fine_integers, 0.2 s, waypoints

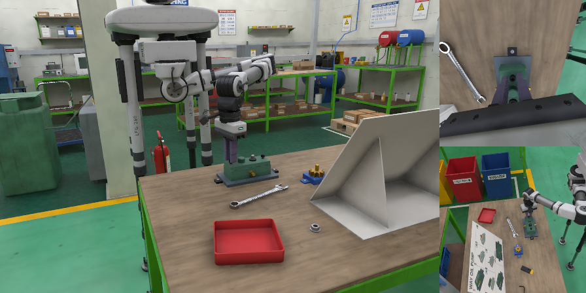R 594 94 78, 0 1 -100, -98 -21 0, 19. Base. Camera 1435 -237 414, -90 31 -31, 34 94 -3
59434,9389,7783,-24417,19699,42,1880,0,0,0

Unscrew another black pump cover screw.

59455,9408,7763,-18568,25279,24,1880,-11,21,1
